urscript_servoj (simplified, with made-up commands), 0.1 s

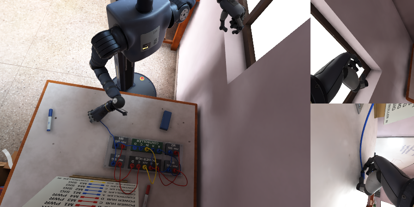R joints -27 3 12 127 -50 -106 28, 166 -439 1, -66 -29 -70, 39 -92 0, 11, tips 17 28 106, 17 66 107, 6 44 74, -10 41 66, -21 39 60. L joints 13 124 44 136 93 -66 72, 386 213 537, 50 0 -87, -87 0 -50, 12, tips 17 -28 106, 17 -66 108, 6 -43 74, -10 -40 66, -21 -39 60. Torso joints 721. Base. Camera 552 -450 1044, -19 34 -92, 62 77 16
right: servoj([-0.4719, 0.0532, 0.2098, 2.2169, -0.8641, -1.8532, 0.4928])
right: rq_move(225)
right: set_thumb([0.017, 0.028, 0.106])
right: set_index([0.017, 0.066, 0.107])
right: set_middle([0.006, 0.044, 0.074])
right: set_ring([-0.010, 0.041, 0.066])
right: set_little([-0.021, 0.039, 0.060])
left: servoj([0.2205, 2.1656, 0.7658, 2.3817, 1.6188, -1.1489, 1.2588])
left: rq_move(223)
left: set_thumb([0.017, -0.028, 0.106])
left: set_index([0.017, -0.066, 0.108])
left: set_middle([0.006, -0.043, 0.074])
left: set_ring([-0.010, -0.040, 0.066])
left: set_little([-0.021, -0.039, 0.060])
set_torso([0.721])
set_base([0.000, 0.000, 0.0000])

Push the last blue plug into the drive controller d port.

right: servoj([-0.4739, 0.0533, 0.2112, 2.2138, -0.8618, -1.8497, 0.4958])
right: rq_move(236)
right: set_thumb([0.017, 0.032, 0.106])
right: set_index([0.018, 0.062, 0.108])
right: set_middle([0.006, 0.044, 0.075])
right: set_little([-0.022, 0.040, 0.059])
left: servoj([0.2195, 2.1687, 0.7673, 2.3805, 1.6200, -1.1482, 1.2598])
left: set_ring([-0.010, -0.040, 0.067])
set_base([0.000, 0.000, 0.0003])
